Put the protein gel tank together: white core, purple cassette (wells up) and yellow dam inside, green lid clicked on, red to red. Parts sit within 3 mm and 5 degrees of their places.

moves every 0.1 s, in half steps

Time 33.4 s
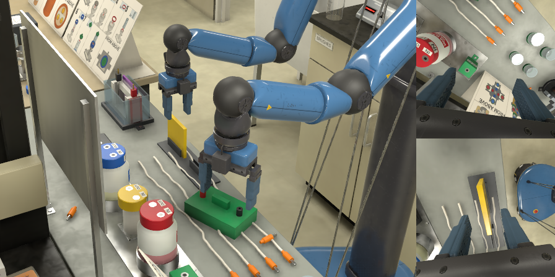C533 R484739648500600500587500550050e556699678 L513706513500600500585500448094e577668556

hold
R500500500
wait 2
R500510500500500500477
R500522500
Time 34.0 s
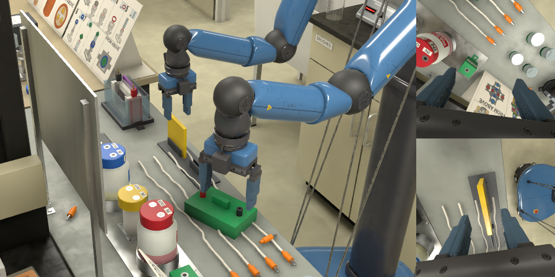C533 R484740648500600500587500550050e556699678 L513706513500600500585500448094e577668556

R500528500
R498530501
R501528502
R501522502
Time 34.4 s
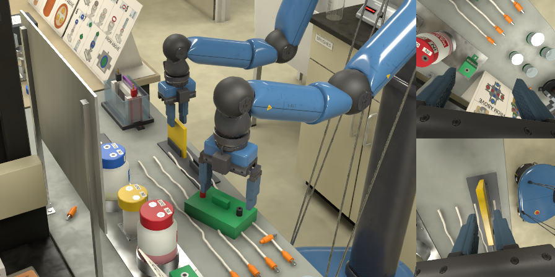C533 R483747648500600500587500550027e556699678 L513706513500600500585500448094e577668556

R500510500
hold
hold
R501500502500500500473
hold
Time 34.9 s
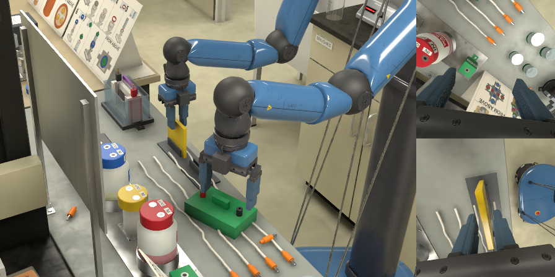C533 R483748648500600500587500550027e557699678 L513706513500600500585500448094e577668556

R500500500
hold
hold
hold
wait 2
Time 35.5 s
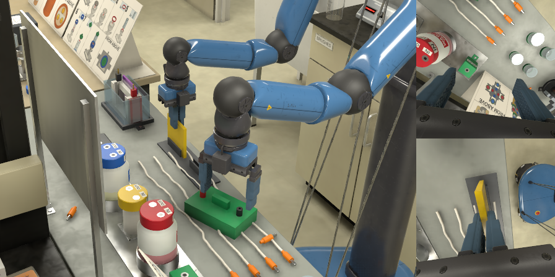C533 R483749648500600500587500550010e557699678 L513706513500600500585500448094e577668556

R502480499
R499460498
R496438500498500505500
R489424504497500510500
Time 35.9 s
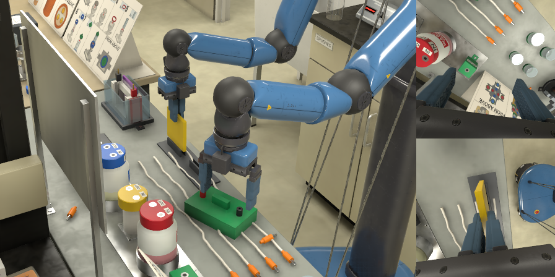C533 R483741648499600499587502550010e556699678 L513706513500600500585500448094e577668556

R467420515498500512500
R446426526500500511500
R426444536502500506500
R414464543506502500500
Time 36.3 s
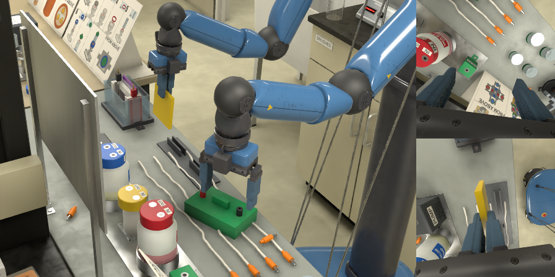C533 R474726652491600499586508550009e547695677 L513706513500600500585500448094e577668556

R410478549507502497500
R412488555509500494500
R419492562510500492500
R429490571510502487500
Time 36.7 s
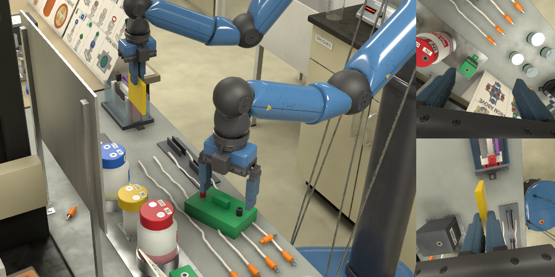C533 R453722665497600506587500549009e530686678 L513706513500600500585500448094e577668556

R439490580509502490500
R447490588507500495500
R459490592504500499500
R468490588504500499500
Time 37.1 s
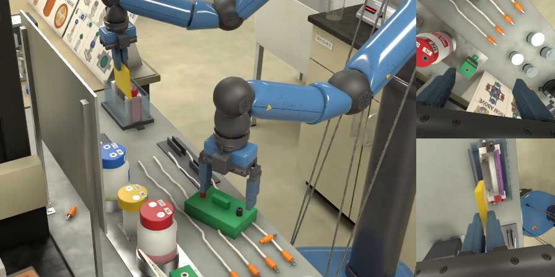C533 R441720684503599510587492548009e517676684 L513706513500600500585500448094e577668556

R481494570
R489494548
R496496523
hold
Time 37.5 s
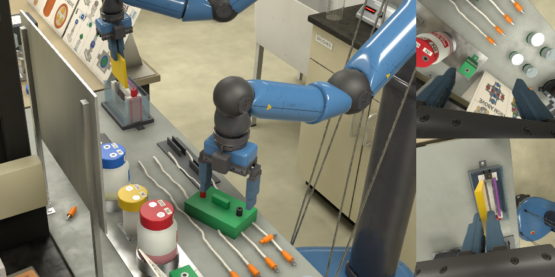C533 R438719696504599511587491549009e515673689 L513706513500600500585500448094e577668556

hold
hold
R502512499
R503524501
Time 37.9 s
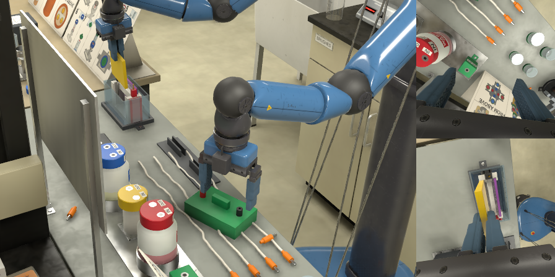C533 R438720695504599512587491548009e515673689 L513706512500600500586500448094e577668556

R505524502
R505518502
R505516502
R503514501
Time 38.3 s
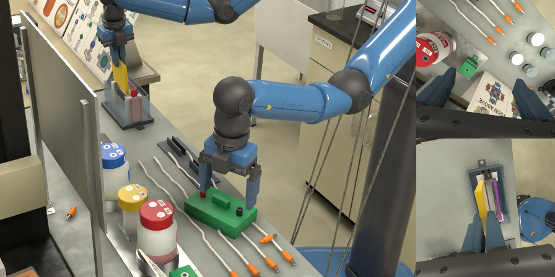C533 R438725696504599511587491548009e516675689 L513706513500600500585500448094e577668556

R504510494
R505506491
R504510494498500501500
R502516499494500500500
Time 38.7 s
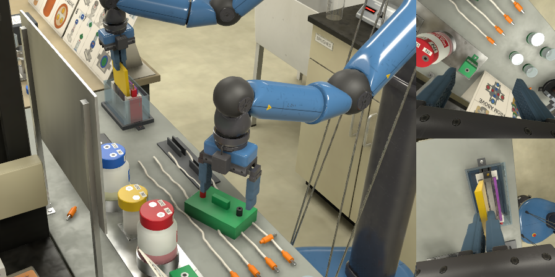C533 R439727695503599512587491548009e517676689 L513706513500600500585500448094e577668556

R503526507486500501500
R505536513480500504500
R504548511484500504500
R502552506491500504500
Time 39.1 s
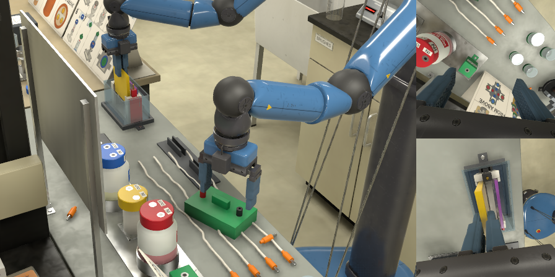C533 R440734697501600502587498549010e519678693 L513706513500600500585500448094e577668556

R501550502
R501544502
R500530500
R500516500
